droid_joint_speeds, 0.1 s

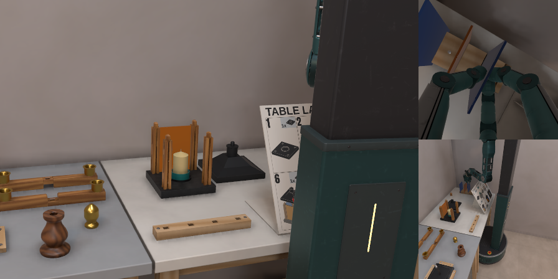R joints 32 -6 99 14 -44 124, 397 -235 915, 12 -46 -88, -99 -14 -6, 1, tips 0 -11 153, 6 4 152, -7 4 152. Torso joints 845. Base. Camera -1012 539 1350, 92 -24 -31, -23 -97 5

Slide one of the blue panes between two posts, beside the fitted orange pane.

[-0.36, -0.25, 0.74, -0.27, -0.50, 0.43, 1.00, 0.000, 0.000, 0.000, 0.000, 0.000, 0.000, 0.000, 0.000, 0.000, 0.000, 0.000, 0.000, 0.00]
